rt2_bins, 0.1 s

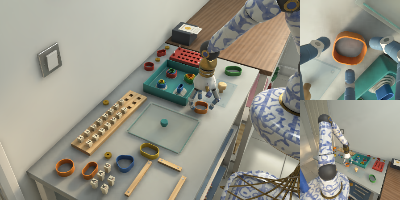R 414 127 38, 0 0 -100, 100 1 0, 67, tips 0 -42 147, 36 21 147, -36 21 147. Base. Camera 129 1099 864, 37 -68 -64, -87 -49 2

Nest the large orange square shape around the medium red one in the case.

0 128 128 123 128 128 128 133 128 128 128 128 128 128 128 128 128 128 128 128
